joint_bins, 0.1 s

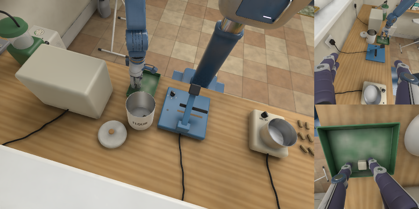R joints 137 44 108 -63 -33 24, 470 -399 34, 3 1 -100, 100 0 3, 42, tips 0 -45 155, 12 11 156, -12 17 157. L joints 147 7 73 44 -76 -9, 627 103 403, 7 -74 -67, -99 -12 2, 126, tips 0 75 145, 12 -74 147, -12 -74 147. Torso joints 777. Camera 888 -252 667, -47 -5 -88, -26 96 9

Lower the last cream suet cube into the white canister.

128 128 128 128 128 128 72 128 131 128 128 128 128 128 128 128 128 128 128 128 128 128 255 128 128 128 128 128 128 128 128 128 128
